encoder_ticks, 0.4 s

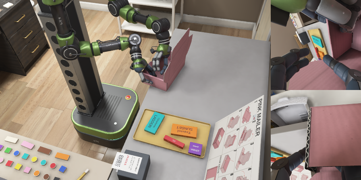R joints -33 -9 98 -56 -95 -34, 473 -151 43, 62 -16 -77, 19 98 -5, 6, tips 0 -11 144, 12 12 146, -12 10 144. L joints -26 9 90 15 -70 -79, 516 -144 129, 5 -90 -43, 42 41 -81, 27, tips 0 23 146, 12 -21 147, -12 -21 146. Torso joints 694. Base. Camera 818 -1085 1096, -29 60 -75, 93 35 -9
1669,1941,3158,1411,962,1665,6,0,-11,144,12,12,146,-12,10,144,1751,2147,3069,2218,1248,1147,27,0,23,146,12,-21,147,-12,-21,146,694,0,0,2048

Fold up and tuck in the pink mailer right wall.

1668,1940,3158,1411,962,1667,0,0,-6,143,12,10,145,-12,1,140,1729,2156,3019,2227,1321,1133,27,0,22,145,12,-21,147,-12,-21,147,694,0,0,2048
